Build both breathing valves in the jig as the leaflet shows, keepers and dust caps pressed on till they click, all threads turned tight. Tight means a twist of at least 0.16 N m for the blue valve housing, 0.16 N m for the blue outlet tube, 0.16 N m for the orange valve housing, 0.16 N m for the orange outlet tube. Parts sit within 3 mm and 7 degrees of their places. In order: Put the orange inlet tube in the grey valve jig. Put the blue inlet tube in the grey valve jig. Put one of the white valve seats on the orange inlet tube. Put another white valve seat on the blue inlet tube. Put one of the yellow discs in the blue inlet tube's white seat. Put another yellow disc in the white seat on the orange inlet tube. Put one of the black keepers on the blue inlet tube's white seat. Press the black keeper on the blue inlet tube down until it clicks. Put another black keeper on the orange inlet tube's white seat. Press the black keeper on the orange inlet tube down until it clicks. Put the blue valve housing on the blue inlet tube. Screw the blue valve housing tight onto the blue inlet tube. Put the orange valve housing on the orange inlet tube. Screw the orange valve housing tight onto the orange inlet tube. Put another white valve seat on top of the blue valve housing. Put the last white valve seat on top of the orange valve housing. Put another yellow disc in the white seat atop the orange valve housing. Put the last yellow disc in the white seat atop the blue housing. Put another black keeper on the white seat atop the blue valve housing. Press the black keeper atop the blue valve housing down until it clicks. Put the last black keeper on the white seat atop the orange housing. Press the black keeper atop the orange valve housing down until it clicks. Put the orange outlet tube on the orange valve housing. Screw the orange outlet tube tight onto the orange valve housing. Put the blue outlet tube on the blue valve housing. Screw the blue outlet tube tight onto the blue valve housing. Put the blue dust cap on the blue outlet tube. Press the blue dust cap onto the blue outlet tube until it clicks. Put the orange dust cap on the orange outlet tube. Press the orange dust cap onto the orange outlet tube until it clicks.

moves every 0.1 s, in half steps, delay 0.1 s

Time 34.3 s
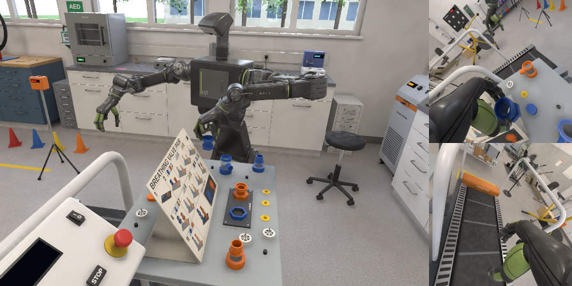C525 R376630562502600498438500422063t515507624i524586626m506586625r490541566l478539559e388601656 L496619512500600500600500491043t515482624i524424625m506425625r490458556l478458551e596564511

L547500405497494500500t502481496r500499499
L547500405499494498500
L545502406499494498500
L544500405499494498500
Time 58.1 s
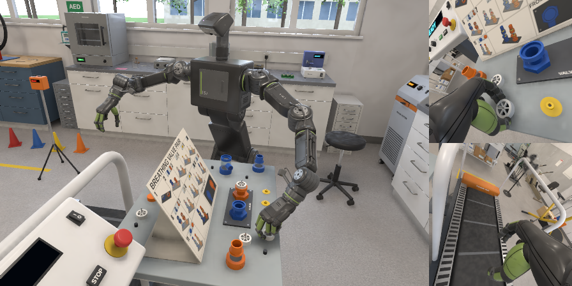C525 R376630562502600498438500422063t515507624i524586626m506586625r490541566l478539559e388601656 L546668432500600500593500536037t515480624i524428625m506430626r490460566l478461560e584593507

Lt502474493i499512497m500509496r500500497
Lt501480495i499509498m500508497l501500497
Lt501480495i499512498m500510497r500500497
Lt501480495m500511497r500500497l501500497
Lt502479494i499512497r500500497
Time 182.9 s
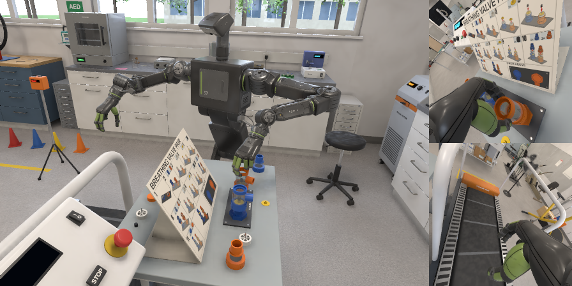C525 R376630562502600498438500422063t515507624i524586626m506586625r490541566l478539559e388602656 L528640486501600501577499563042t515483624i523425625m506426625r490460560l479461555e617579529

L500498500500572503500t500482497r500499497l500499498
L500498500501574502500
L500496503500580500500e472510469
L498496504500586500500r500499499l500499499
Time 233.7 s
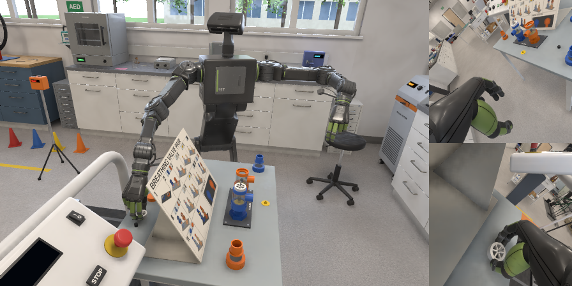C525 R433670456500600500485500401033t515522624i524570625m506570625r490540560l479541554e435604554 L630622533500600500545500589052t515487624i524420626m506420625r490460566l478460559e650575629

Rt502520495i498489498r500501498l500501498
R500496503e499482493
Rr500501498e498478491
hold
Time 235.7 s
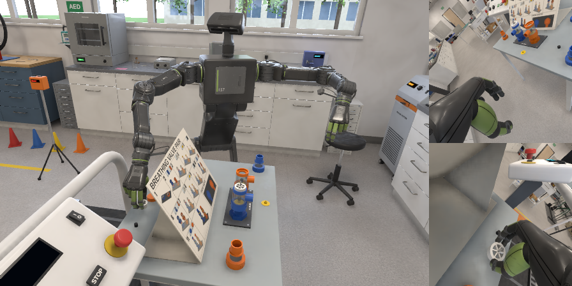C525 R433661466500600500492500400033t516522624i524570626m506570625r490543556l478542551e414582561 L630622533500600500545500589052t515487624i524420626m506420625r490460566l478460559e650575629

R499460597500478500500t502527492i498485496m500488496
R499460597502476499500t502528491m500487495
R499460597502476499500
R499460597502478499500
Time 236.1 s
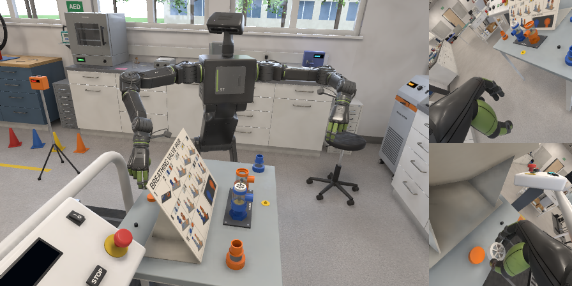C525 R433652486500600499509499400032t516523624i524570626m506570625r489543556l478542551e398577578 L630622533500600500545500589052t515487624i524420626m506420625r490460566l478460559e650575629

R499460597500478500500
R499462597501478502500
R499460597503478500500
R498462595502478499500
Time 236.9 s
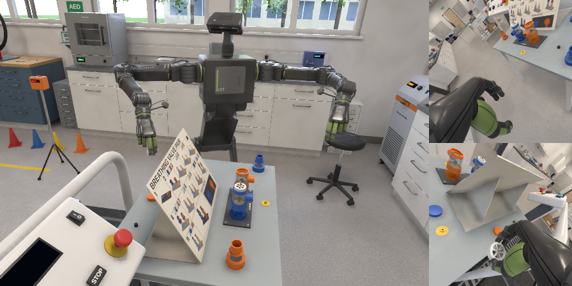C525 R433638523500600499537499407032t516523624i524570626m506570625r489543556l478542551e386576610 L630621533500600500545500589052t515487624i524420626m506420625r490460566l478460559e650575629

Rt500519495i499489497m500491497
hold
hold
Rt501520495
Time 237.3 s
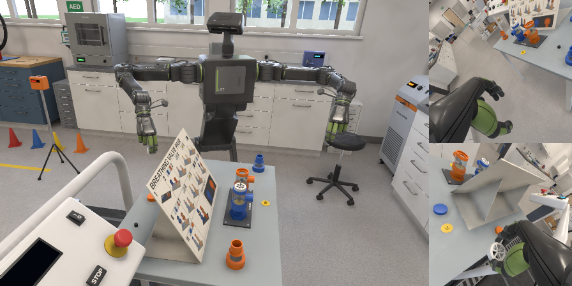C525 R433638523500600500537500407032t515522624i524570625m506570625r489543556l478542551e386576610 L630622533500600500545500589052t515487624i524420626m506420625r490460566l478460559e650575629

B500500499
B503503491
B508507476
B514511460
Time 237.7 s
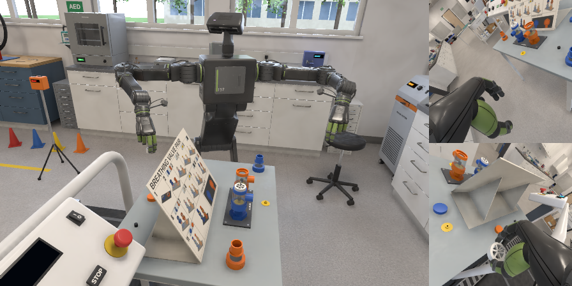C525 R430638526500600500534500406032t515522624i524570625m506570625r489543556l478542551e387576613 L628621529500600500548500588052t515487624i524420626m506420625r490460566l478460559e651575623

B520513447
B523516438
B524517434
B524517434
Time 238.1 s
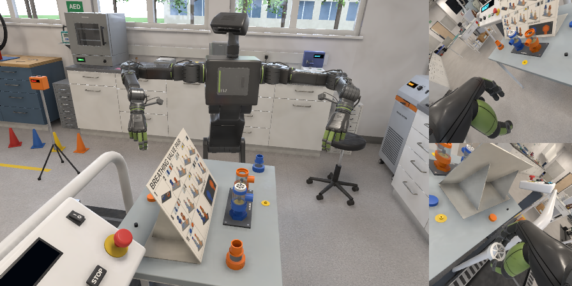C525 R418638535500600500515500401032t515522624i524570625m506570625r489543556l478542551e392576628 L612622498500600500565500576052t515487624i524420626m506420625r490460566l478460559e653575591

B522515440
B518512450
B512509464
B506505480
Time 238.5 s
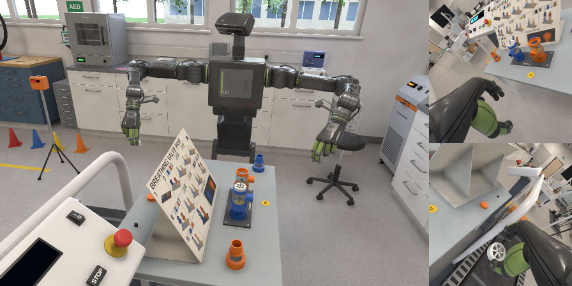C525 R411638543500600500502500400032t515522624i524570625m506570625r489543556l478542551e398576641 L598622481500600500574500567052t515487624i524420626m506420625r490460566l478460559e651575564

hold
R499496506
hold
hold
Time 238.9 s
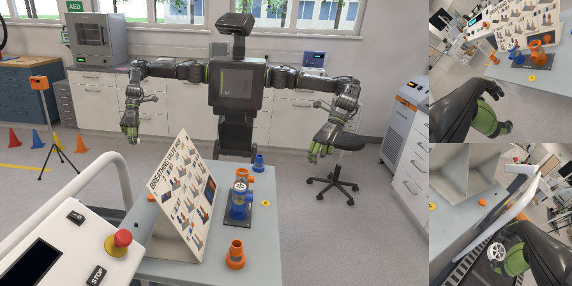C525 R410637545500600500501500400032t515522624i524570625m506570625r489543556l478542551e398576642 L597621481500600500575500567052t515487624i524420626m506420625r490460566l478460559e651575562

hold
hold
hold
hold
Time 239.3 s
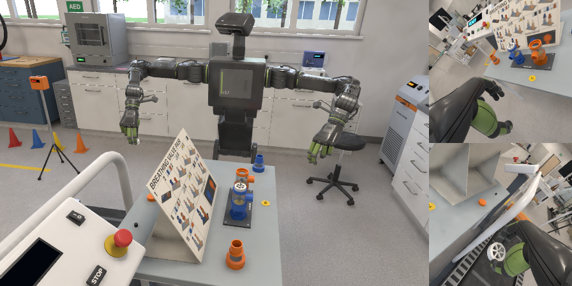C525 R410638544500600500501500400032t515522624i524570625m506570625r489543556l478542551e398576642 L597622480500600500575500566052t515487624i524420626m506420625r490460566l478460559e650575562

hold
hold
R501472502
R506446501
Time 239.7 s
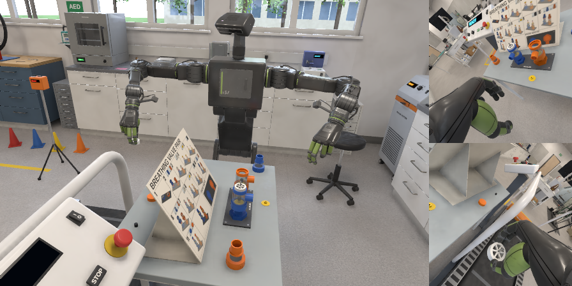C525 R410636544500600500501500400032t515522624i524570625m506570625r489543556l478542551e398575642 L597622481500600500575500566052t515487624i524420626m506420625r490460566l478460559e650575562

R532438497500496500500
R561446492500494500500
R585466487500492500500
R600486483500490500500t503520495m501491497
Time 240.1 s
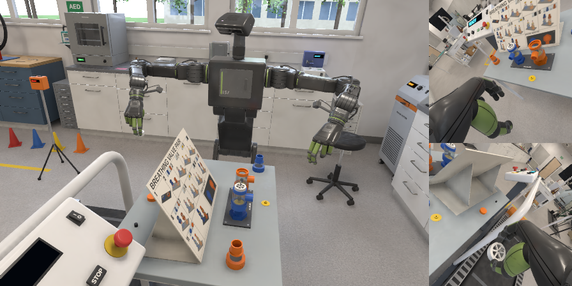C525 R421625542500600500505500400032t515522624i524570625m506570625r489543556l478542551e398575639 L597622481500600500575500566052t515487624i524420626m506420625r490460566l478460559e650575562

R607494482500488500500
R607496482500488500500
R605496484500490500500
R605496484500490500500t501521495e503492412
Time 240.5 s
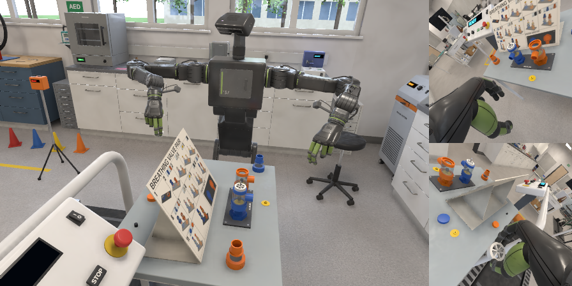C525 R445624538500600500513500401033t516522624i524570625m507570625r489543556l478542551e396574624 L597622480500600500575500566052t515487624i524420626m506420625r490460566l478460559e650575562

R605494484499488498500e508490406
R607494482499488498500e518490395
R604496479500490500500e525490389
R604494472500488500500e536488386
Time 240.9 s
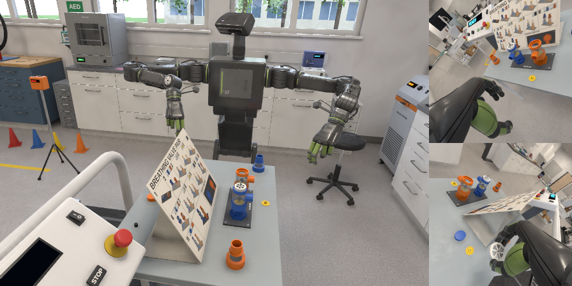C525 R468624534500600500521500402033t516522624i524570625m507570625r489543556l478542551e400572601 L597622481500600500575500566052t515487624i524420626m506420625r490460566l478460559e650575562

R600494465499488498500
R597494457499488498500
R592492448499488498500
R587494442500488500500
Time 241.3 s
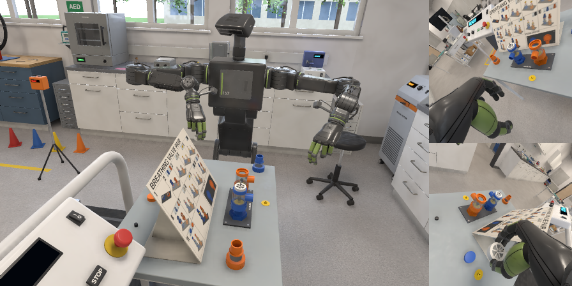C525 R489623524500600500530500405033t516522624i524570625m507570625r489543556l478542551e411570578 L597622480500600500575500566052t515487624i524420626m506420625r490460566l478460559e651576562

R579496435500488500500t502524494i498488497m499490497
R574494429499488498500t502526492i498486496m499489496
R569492423497490500500t503529491i497485496m499488496
R568492422497490500500
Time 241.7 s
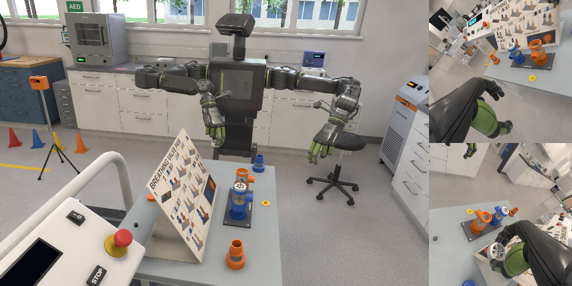C525 R506622507500600501538501408032t516522624i524570625m506570625r489543556l478542551e427570561 L597622480500600500575500566052t515487624i524420626m506420625r490460566l478460559e651576562

R566494420499488498500
R565498421499488498500t502528491
R558520429497490500500
R547544441497492500500
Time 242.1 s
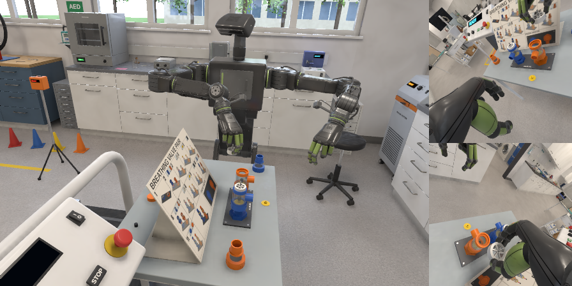C525 R521624490500600500546500411032t516523624i523570625m506570625r489543556l478542551e444572551 L597622480500600500575500566052t515487624i524420626m506420625r490460566l478460559e651576562

R525552464
R507548486499498498500
R497528500t501525493i499486496m501489496
Rt500519495i499489497m501491497
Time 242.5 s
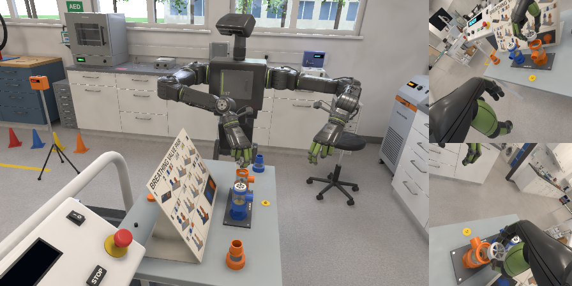C525 R525633485500600500548500412032t516523624i523570625m506570625r489543556l478542551e449577549 L597622480500600500575500566052t515487624i524420626m506420625r490460566l478460559e651576562

R497498503
Rt501520495
hold
hold
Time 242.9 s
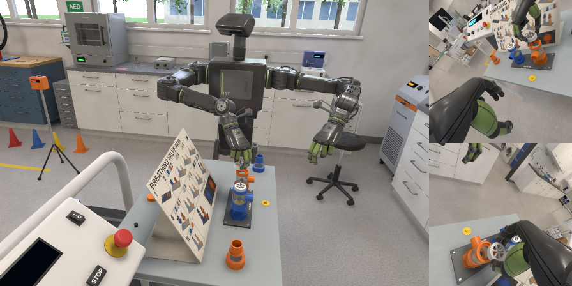C525 R525634485500600500548500412033t515522624i524570625m507570625r489543556l478542551e449577549 L597622480500600500575500566052t515487624i524420626m506420625r490460566l478460559e651576562

R496500501
R494500502
hold
hold
hold
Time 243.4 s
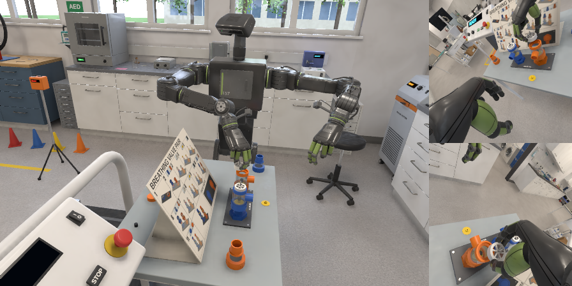C525 R524634485500600500548500412033t515522624i524570625m507570625r489543556l478542551e449578549 L597622480500600500575500566052t515487624i524420626m506420625r490460566l478460559e651576562

R509504508497500505500
R516512513495500509500
R517514512495500509500
R512512508495500509500
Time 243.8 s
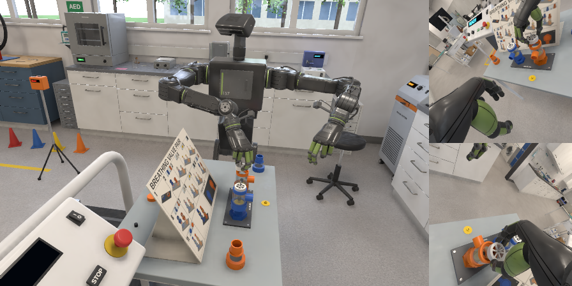C525 R527637486494600497548500412033t515522624i524570625m507570625r489543556l478542551e452578548 L597622480500600500575500566052t515487624i524420626m506420625r490460566l478460559e651576562

R505510506
R502508506
R499504506
R501500504502500499500t503521495
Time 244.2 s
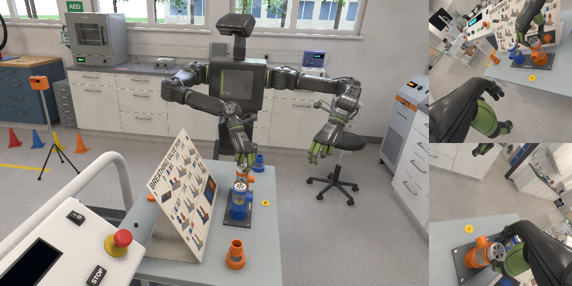C525 R528639487492600496548500412033t515522624i524570625m507570625r489543556l478542551e454578547 L597622480500600500575500566052t515487624i524420626m506420625r490460566l478460559e651576562

R498500501505500493500
R496502501505500488500
R493506501505500488500
R496508501504500492500
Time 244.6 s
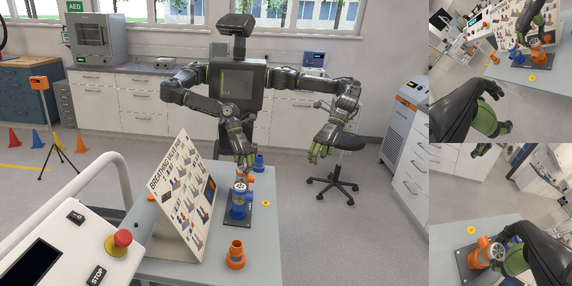C525 R528640487499600500548500412033t516522624i524570625m507570625r489543556l478542551e452580548 L597622480500600500575500566052t515487624i524420626m506420625r490460566l478460559e651576562

R496512501
R497516503t502522494
Rt502526492i498488497m500490497
Rt502528492i498486497m499489497
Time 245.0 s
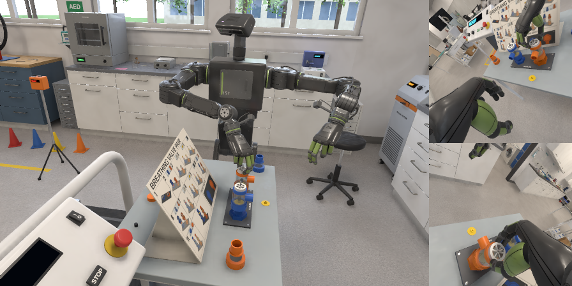C525 R528640487501600499548499412032t516522624i524570625m507569624r489543556l478542551e451581548 L597621481500600500575500566052t515487624i524420626m506420625r490460566l478460559e651576562

Rt502529491
hold
Ri498486496
R495506504
R495500504t502522494i499489497m500491498
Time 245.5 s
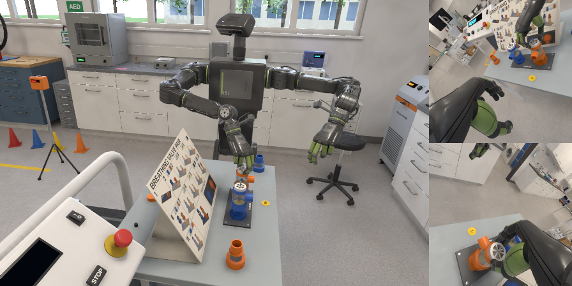C525 R528640487501600500548499412032t515522624i523570625m506569624r489543556l478542551e452581548 L597622481500600500575500566052t515487624i524420626m506420625r490460566l478460559e650576562

Rt501507499i500496499m500497499
R495500504t500499500i500501500m500501500
Rt500497500i500503500m500503500
Rt500495500i499505500m500505500
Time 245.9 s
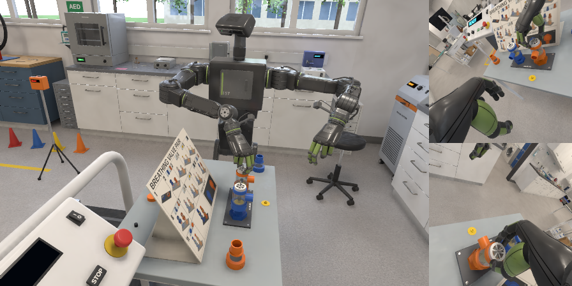C525 R528640487501600500548500412035t516520624i524571625m506570624r489543556l478542551e451581548 L597622480500600500575500566052t515487624i524420626m506420625r490460566l478460559e651576562

Ri500506500m500506501r500499504l500499502
Rt500498500m501507501l501498505
Ri500502500m501507501r500498507l500499504
R498494501t499497500i500504500m501510501r500500504
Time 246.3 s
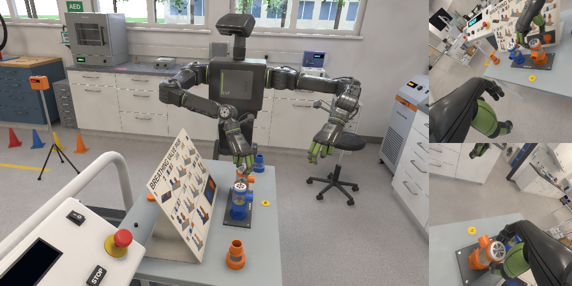C525 R528640487500600500548500412044t516516624i524577625m506575624r490542559l478540554e451581548 L597622480500600500575500566052t515487624i524420626m506420625r490460566l478460559e651576562

R500476503m500510501r500500503l500500502
R500452503m500504501r500500502
R498444504t500499500m500498500r500500502
R498452504m500496500r500500502l500500502
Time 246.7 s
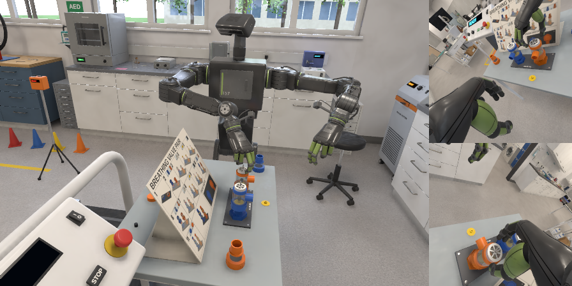C525 R528632487500600500548500412053t515514624i524580625m507584626r490541564l478540557e451577548 L597622480500600500575500566052t515487624i524420626m506420625r490460566l478460559e651576562

R498472504
hold
Rr500499501l501500501
hold
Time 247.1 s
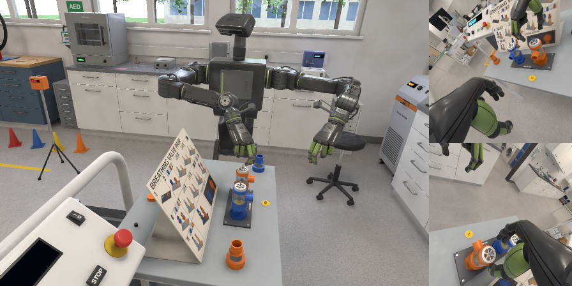C525 R528629487500600500548500412052t515513624i524580625m507581625r490541566l478540559e451575548 L597622480500600500575500566052t515487624i524420626m506420625r490460566l478460559e651576562

R500496503l501499501
R500490503
R498486504
R497488503
hold
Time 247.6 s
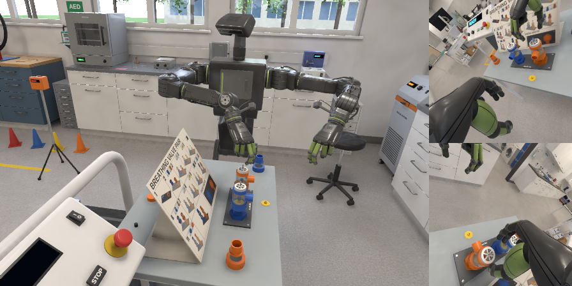C525 R528627487500600500548500412052t515513624i524580625m507581625r490540566l479539560e451574548 L597622480500600500575500566052t515487624i524420626m506420625r490460566l478460559e651576562

hold
hold
Rt500499500i500501500m500499500
Rt500494501i498508501m499488495
Rt500485501i495517501m498471479
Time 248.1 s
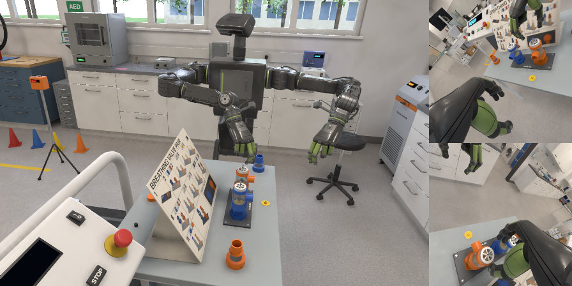C525 R528627487500600500548500412053t515512625i523583626m506578624r490540566l479539560e451574548 L597622480500600500575500566052t515487624i524420626m506420625r490460566l478460559e651576562

Rt500479499i494521499m499466460
Rt500481498i493516497m501477457
Ri496508497m501491474
Rm501498491
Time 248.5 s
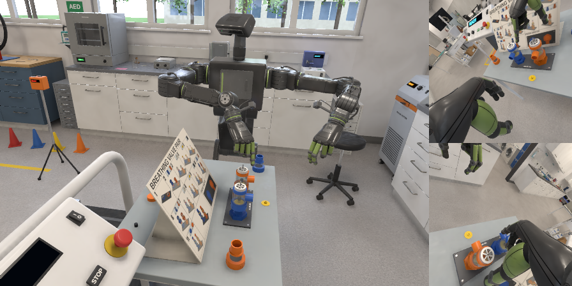C525 R528627487500600500548500412069t515489623i516604624m506544579r490540566l479539560e451574548 L597622480500600500575500566052t515487624i524420626m506420625r490460566l478460559e651576562

Rm500500496
Rm500500496
hold
hold
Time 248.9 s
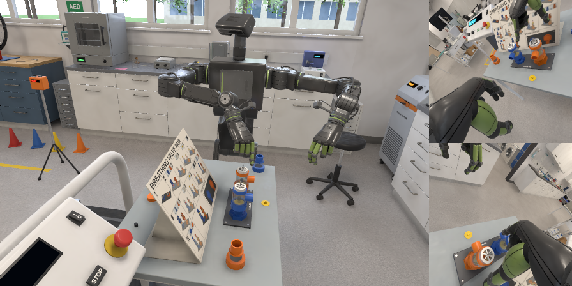C525 R528627487500600500548500412069t515488623i515601625m506543574r490540566l479539560e451574548 L597622480500600500575500566052t515487624i524420626m506420625r490460566l478460559e651576562

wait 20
R497470505
R490442510t500510501i499495500
R470428527t500516500i499489500
R450432546t500515499i500491500
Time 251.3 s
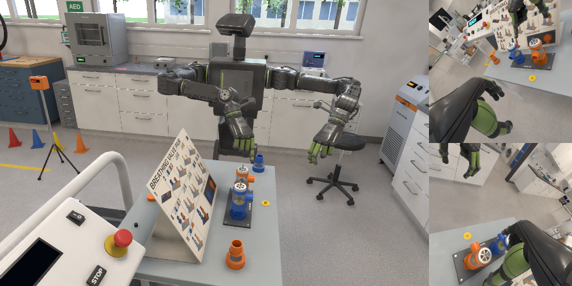C525 R527619488500600500548500412061t515493624i515597626m506543574r490540566l479539560e447569550 L597622480500600500575500566052t515487624i524420626m506420625r490460566l478460559e651576562

R432454558t500511493i500495498
R422480566501500502500t501512486i501493488
R418494570t501510485i501489483
R418498570t500504491i501490484e419496559
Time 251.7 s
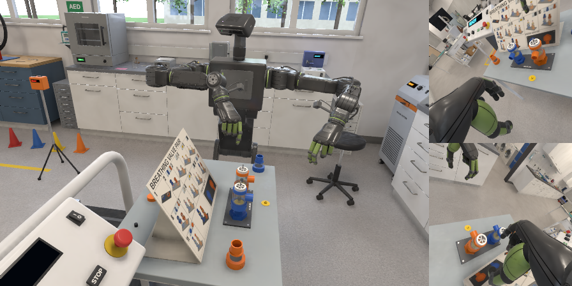C525 R512611501500600500548500412036t516512614i515584620m506543574r490540566l479539560e430565560 L597622481500600500575500566052t515487624i524420626m506420625r490460566l478460559e651576562

R419498571500500500500t500502496i500499499
R419498571t500508497i500496503m500500498r500500498l500500498
R418500570t500502501i500498499m501500500r500500499l501500500
R416498571t500506500i501490493m500500498r500501498l500500498
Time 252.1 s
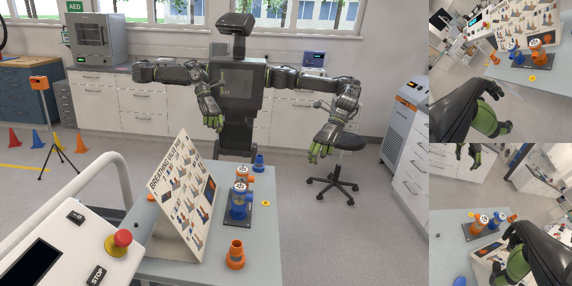C525 R494611516500600499548499412026t516519607i516577613m506543573r490540565l479539559e413566576 L597622480500600500575500566052t515487624i524420626m506420625r490460566l478460559e651575562

R419498571t500498499i500500495m500500501r500500501l500500501
R419498571t500504498i500499498r500500501
R418498570t500497499i499504500
R418500570501500502500
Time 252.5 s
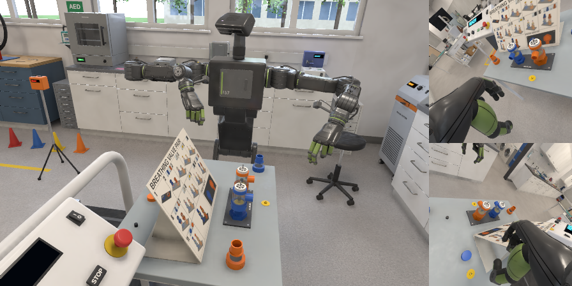C525 R477611531500600499548499412023t516520607i516574607m506543574r490540566l478539559e401569598 L597622481500600500575500566052t515487624i524420626m506420625r490460566l478460559e651575562

R418506570
R421516565i500501500
R433542547
R448568525
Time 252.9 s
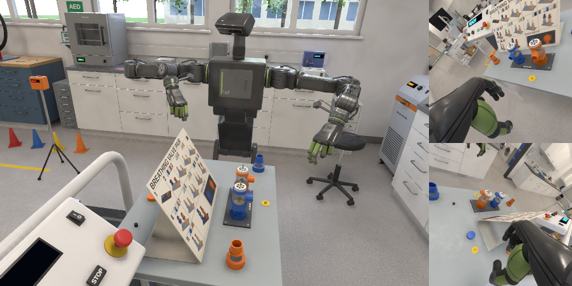C525 R459613545500600499548499412027t516517607i516576607m506543574r490540566l478539559e396573624 L597622481500600500575500566052t515487624i524420626m506420625r490460566l478460559e650575562

R476584496501498502500
R502592470
R519592456500500500500e499512436
R525588454e506514425
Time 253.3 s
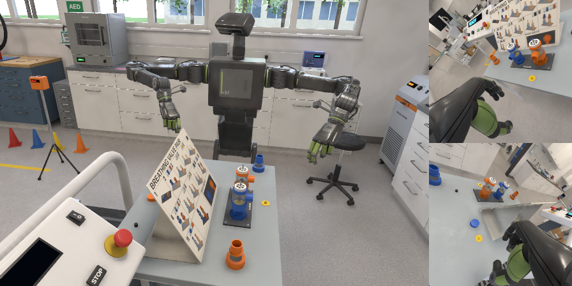C525 R456633543499600500548501412027t516517607i516576607m506543574r490540566l478539559e396576620 L597622481500600500575500566052t515487624i524420626m506420625r490460566l478460559e650575562

R526586453
R527588454
R527584454
R526580456
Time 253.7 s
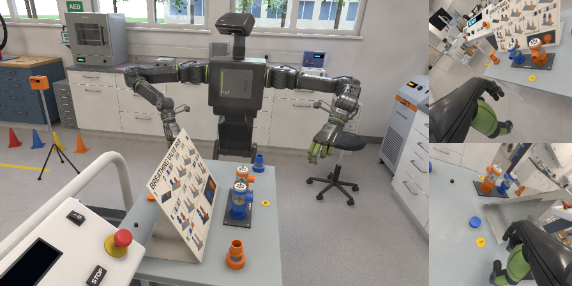C525 R461652533499600501548501412027t516517607i516576607m506543574r490540566l478539559e399583603 L597622480500600500575500566052t515487624i524420626m506420625r490460566l478460559e651575562

R521564465
R514542476
R508518488
hold
